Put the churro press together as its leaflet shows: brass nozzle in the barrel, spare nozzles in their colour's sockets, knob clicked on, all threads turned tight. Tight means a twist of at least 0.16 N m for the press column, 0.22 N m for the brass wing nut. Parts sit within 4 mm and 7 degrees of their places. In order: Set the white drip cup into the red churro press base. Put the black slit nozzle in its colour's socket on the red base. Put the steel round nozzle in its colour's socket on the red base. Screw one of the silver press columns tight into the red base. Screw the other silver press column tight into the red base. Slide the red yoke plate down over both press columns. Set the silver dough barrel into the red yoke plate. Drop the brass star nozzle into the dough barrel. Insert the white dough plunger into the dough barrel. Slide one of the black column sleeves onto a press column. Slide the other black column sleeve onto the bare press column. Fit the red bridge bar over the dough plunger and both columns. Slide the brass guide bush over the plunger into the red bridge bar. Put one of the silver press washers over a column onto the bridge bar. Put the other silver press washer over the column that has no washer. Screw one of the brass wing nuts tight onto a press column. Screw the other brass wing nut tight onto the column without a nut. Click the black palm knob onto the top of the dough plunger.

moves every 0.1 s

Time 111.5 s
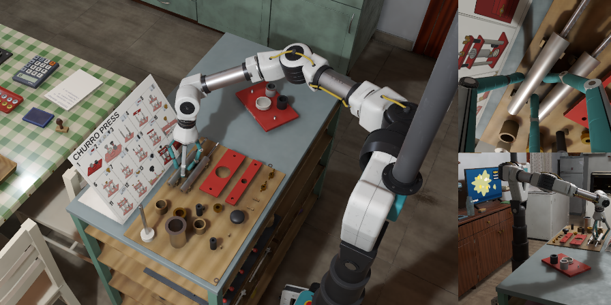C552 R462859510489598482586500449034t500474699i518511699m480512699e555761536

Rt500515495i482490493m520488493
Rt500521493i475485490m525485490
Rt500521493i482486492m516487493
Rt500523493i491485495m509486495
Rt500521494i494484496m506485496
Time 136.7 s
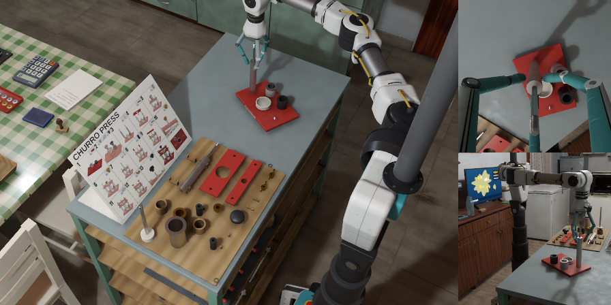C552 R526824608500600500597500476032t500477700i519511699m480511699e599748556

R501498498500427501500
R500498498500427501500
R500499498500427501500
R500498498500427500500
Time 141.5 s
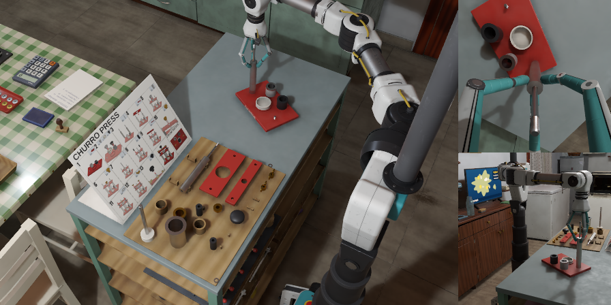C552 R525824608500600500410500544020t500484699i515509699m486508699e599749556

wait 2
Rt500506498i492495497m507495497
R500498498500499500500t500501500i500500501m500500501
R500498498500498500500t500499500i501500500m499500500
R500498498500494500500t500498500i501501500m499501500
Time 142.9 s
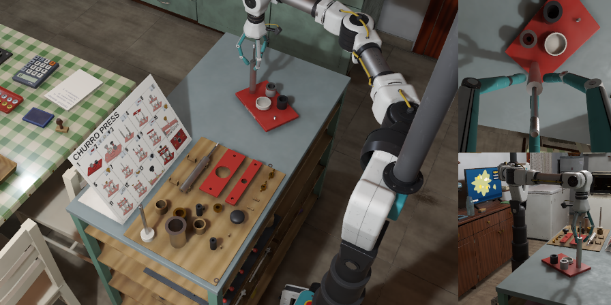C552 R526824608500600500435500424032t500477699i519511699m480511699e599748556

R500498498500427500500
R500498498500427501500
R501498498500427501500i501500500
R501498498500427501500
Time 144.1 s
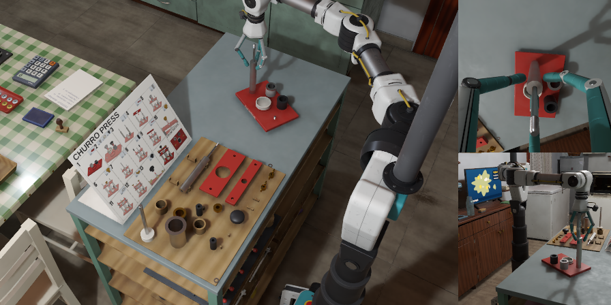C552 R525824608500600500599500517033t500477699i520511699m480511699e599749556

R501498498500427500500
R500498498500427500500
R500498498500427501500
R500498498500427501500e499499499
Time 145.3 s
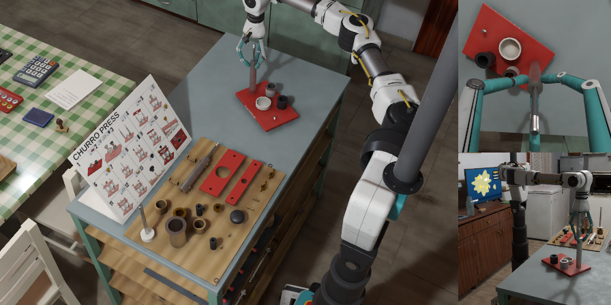C552 R525824608500600500444500583023t500483700i516509700m484509700e599749556

Rt500502499i498498499m503499499
R501498498501501500500t500507498i492495497m509495497
R501499498501521500500t500511495i487492494m514492494
R501498498500544500500t500513495i485491494m516491494
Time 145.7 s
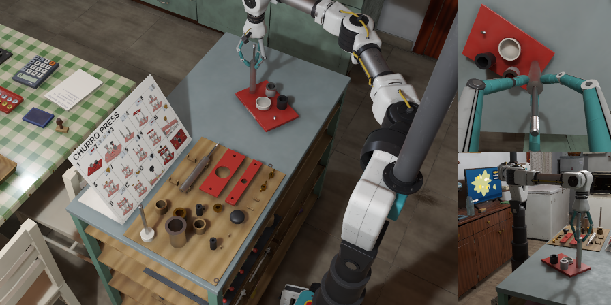C552 R525824608500600500452500588021t500484699i515508699m486509699e599749556

R501498498500563501500
R500498498500571500500i484492494m514490494
R500498498500573500500
R500498498500574500500i484493494
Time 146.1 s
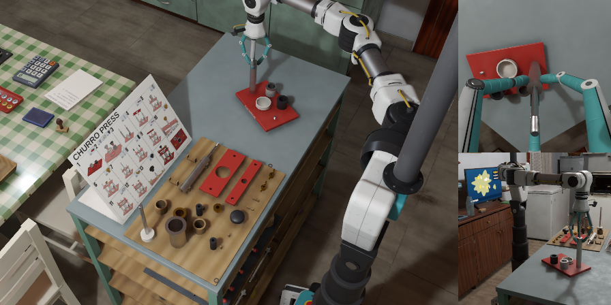C552 R525824608500600500526500596020t500484699i515508699m486509699e599749556

R501498498500574500500
R501498498500574500500e496498500
R501498498500574500500
R501498498500574500500
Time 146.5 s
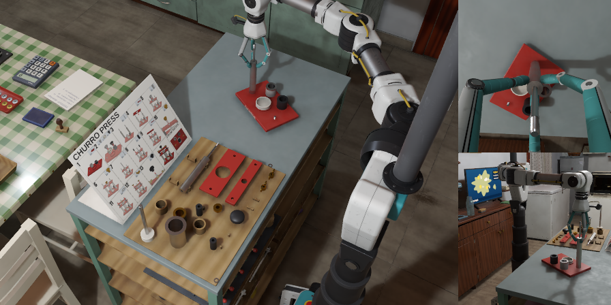C552 R525824608500600500589500546020t500484699i515508699m486509699e599749556

R501498498501574500500
R501498498500574500500
R501498498500574500500
R501498498500574500500
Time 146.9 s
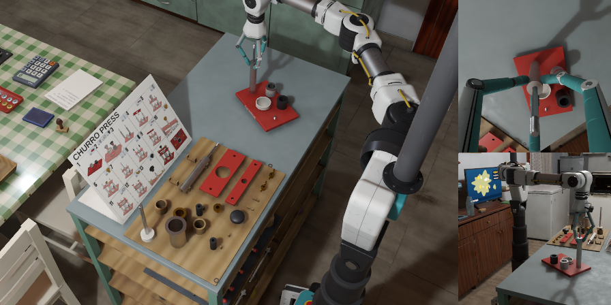C552 R525824608500600500594500466020t500484699i515508699m486509699e600749556

R501498498500574500500
R501498498500574500500
R501498498500575500500
R501498497500575500500
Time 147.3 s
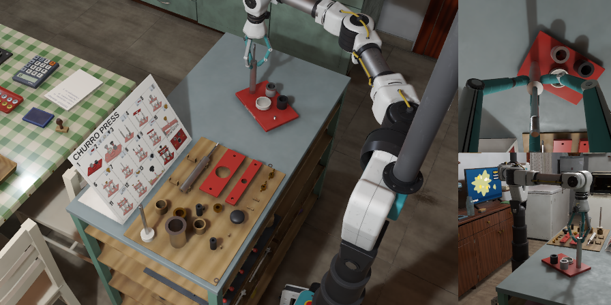C552 R525824608500600500538500408020t500484699i515508699m485509699e600749556

R501498497500574500500
R501498497500574500500
R501498497500574500500
R501498497500574500500
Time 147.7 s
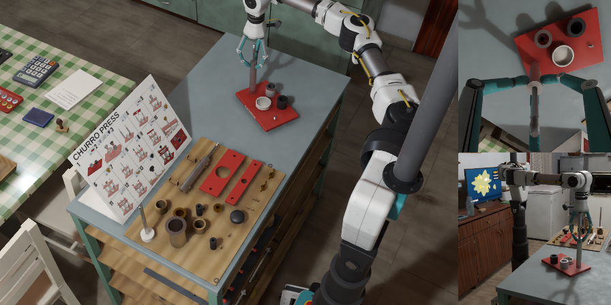C552 R525824608500600500458500409020t500484699i515508699m485508699e600749556

R501498498500574500500e494498500
R501498498500574500500
R500498498500574500500
R500498497500574500500
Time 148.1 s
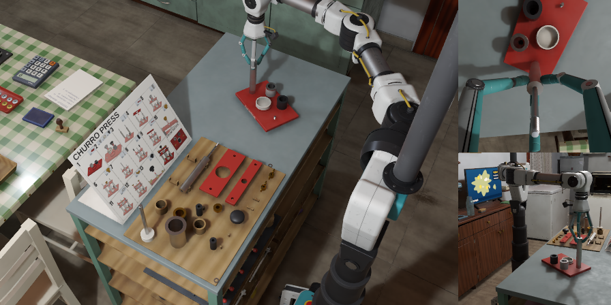C552 R525825608500600500405500470020t500484699i515508699m485508699e600748556

R500498498500574500500
R500498498500570500500
R500498498500551500500
R501498498500529501500
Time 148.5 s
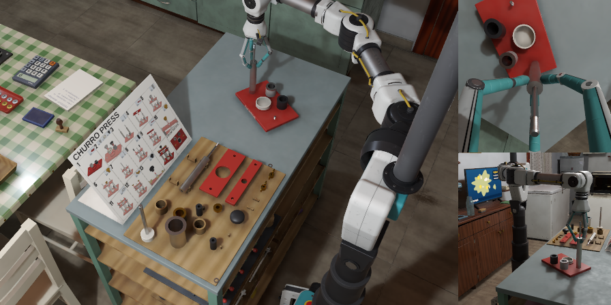C552 R525825608500600500408500539020t500484699i515508699m485508699e599749556

Rt500511497i484494495m514490494
hold
R500498498500501500500
hold
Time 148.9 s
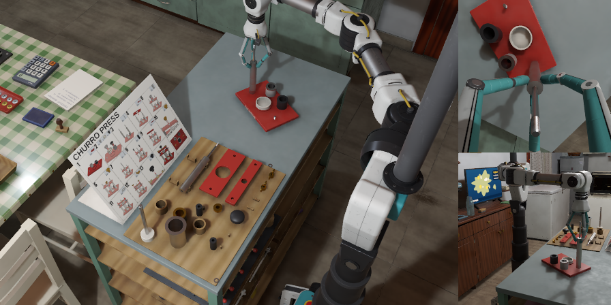C552 R525825608500600500410500544021t500484699i514509699m485508699e600749556

hold
hold
R501498498500499500500t500506498i492497497m508495497
R501498498500498500500t500500499i500500501m501500500
Rt500499500i501500500m499500500
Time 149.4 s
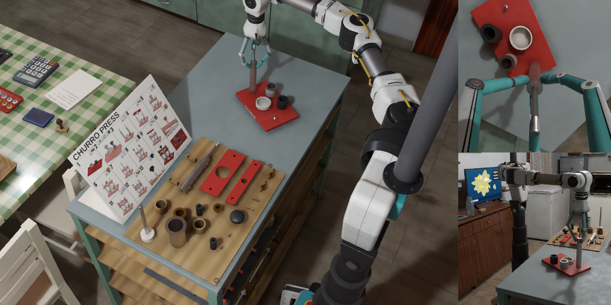C552 R525825608500600500410500544022t500483699i515509699m484508699e599749556

R501498498500494500500t500499500i501501500m499501500
R501498498500476500500t500498500i501501499m498501499
R501498498500454500500t500497500i502501500m498501500
R500498498501437500500i502501500
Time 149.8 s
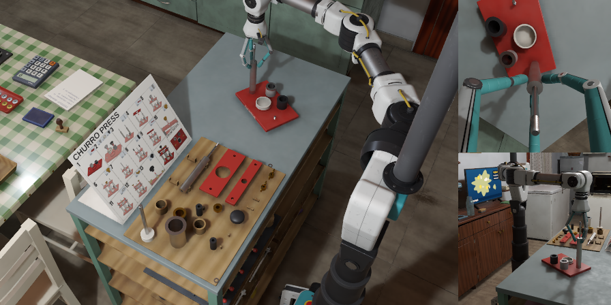C552 R525824608500600500403500523027t500480699i517510699m482510699e599749556

R500498498501429500500i502501500m499501500
R501499498501427500500t500499500i502501500m499501500
R501499498500426500500
R501499498500426500500
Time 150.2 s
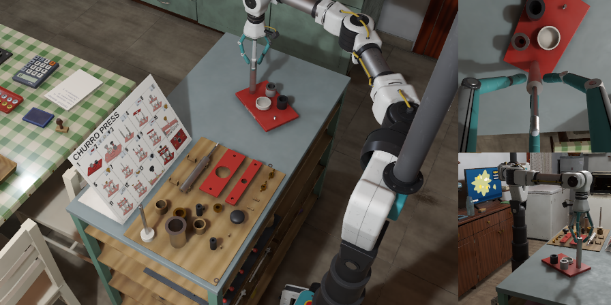C552 R525824608500600500416500447031t500478699i519511699m481511699e600749556

R500498498500426500500t500499500
R500498498500426500500
R501498497500427500500
R501498498501427500500e497499500
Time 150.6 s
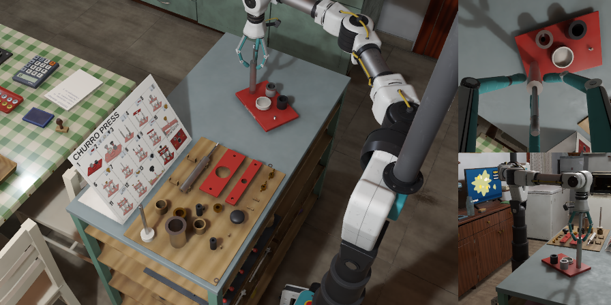C552 R525824608500600500482500402032t500477699i519511699m481511699e599749556

R501498498501426500500
R501498498501426500500
R501498498500426500500
R501499498500426500500
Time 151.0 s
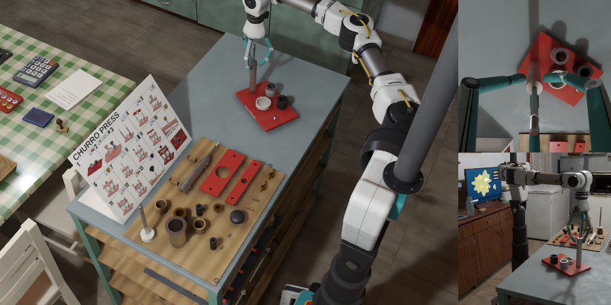C552 R525824608500600500560500420032t500477699i519511699m481511699e599749556

R500498498500426500500
R500498498500426500500
R500498498500426500500
R501498498500426500500
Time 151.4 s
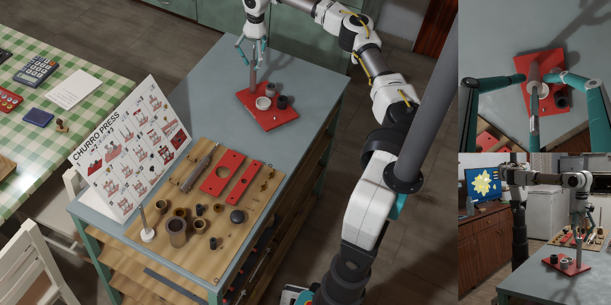C552 R525824608500600500600500490032t500477699i519511699m481511699e599749556

R501498498500426500500
R501498498500427500500
R501498498500427500500
R500498498500426500500
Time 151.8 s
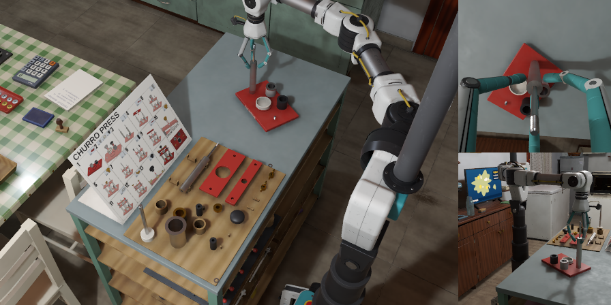C552 R525824608500600500575500566032t500477699i519511699m481511699e599749556

R500498498500426500500
R501498498500426500500e496498500
R501499498500426500500
R501498498500426500500
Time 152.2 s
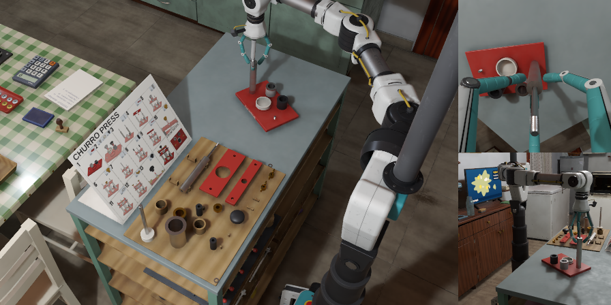C552 R525824608500600500502500600032t500477699i519511699m481511699e599749556

R501498498500430500500t500501500i498499500m502499500
R501498498500448500500t500504500i496498500m504498500
R501499498500470500500i496498500
R501499498500487500500t500504500i496498500m503498500
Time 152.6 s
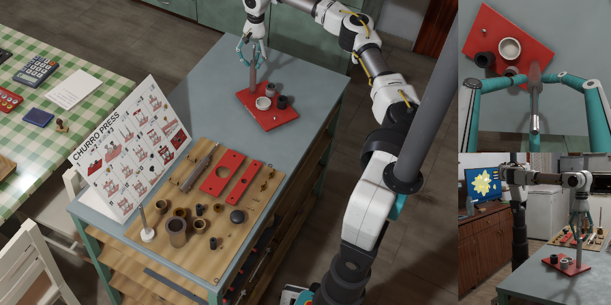C552 R525824608500600500442500581025t500481699i516510699m484509699e599749556

R501499498500495500500t500504500i500499500m504498500
R500499497500497500500i501500500m499501500
R500499497500501500500t500502499i495496498m504498498
R500499498500520500500t500507498i488493496m511494496
